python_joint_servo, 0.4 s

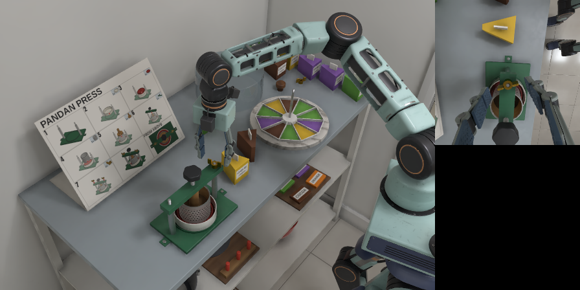R joints 37 67 89 94 -67 87 -37, 537 104 1040, 0 0 -100, -100 -6 0, 66. Torso joints 408. Base. Camera 125 907 1941, 32 -65 -69, -89 -45 0
arm.servo_j([0.639, 1.170, 1.548, 1.637, -1.174, 1.524, -0.644])
arm.gripper.move(0.066)
torso.move(0.408)
base.move(0.000, 0.000, 0.000)

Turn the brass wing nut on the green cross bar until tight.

arm.servo_j([0.643, 1.199, 1.532, 1.659, -1.205, 1.501, -0.642])
arm.gripper.move(0.056)
